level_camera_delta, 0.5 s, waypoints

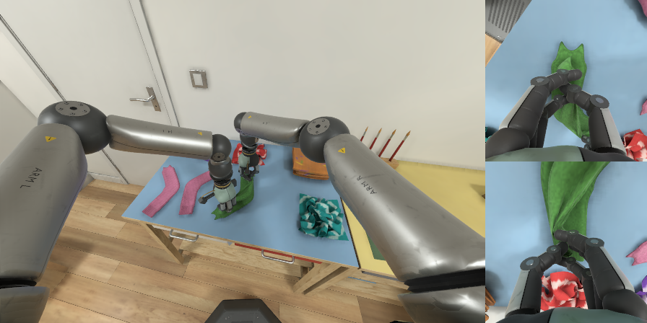R 28 593 524, 0 100 0, -100 0 3, 0, tips 0 -6 143, 23 -8 142, 0 11 148, -23 -13 138. L -70 592 358, 0 100 -1, -55 1 84, 0, tips 0 -2 139, 23 13 139, 0 -15 149, -23 9 140. Base. Camera 1412, 0 69 72, 100 0 0

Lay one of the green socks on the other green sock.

R494512501500499501500t500525482i500496497m500475489r500500501 L495513501500501500500t500483488i500500500m500526488r500503498 B500500500
